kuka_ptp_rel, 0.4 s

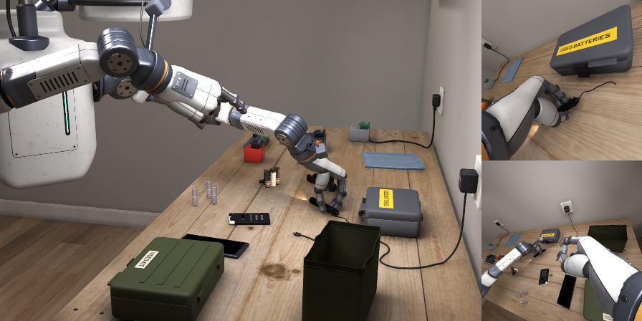R joints 91 2 -71 68 -67 59 -139, 400 222 309, -64 53 -56, 71 68 -16, 0, tips 33 78 94, 29 110 121, 5 40 64, -10 38 59, -22 37 54. L joints -30 64 30 90 32 -77 76, 294 610 17, -1 0 -100, -11 -99 0, 14, tips 15 -29 125, 23 -58 125, 5 -58 125, -10 -43 56, -22 -42 51. Torso joints 534. Camera 1313 -270 504, -82 50 -27, 52 85 0

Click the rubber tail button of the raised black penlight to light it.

R: PTP_REL {A1 0.00, A2 0.05, A3 0.01, A4 0.06, A5 0.00, A6 -0.01, A7 0.02}
L: PTP_REL {A1 -0.04, A2 -0.02, A3 0.06, A4 0.06, A5 -0.02, A6 -0.04, A7 0.01}
L: GRIP(65.5)
L: SET_thumb({thumb_x -0.1, thumb_y 27.5, thumb_z -0.6})
L: SET_index({index_x 0.1, index_y -27.8, index_z 0.5})
L: SET_middle({middle_x 0.0, middle_y -28.2, middle_z 0.1})
L: SET_ring({ring_x 0.4, ring_y 1.1, ring_z 5.9})
L: SET_little({little_x 0.1, little_y 1.5, little_z 3.1})
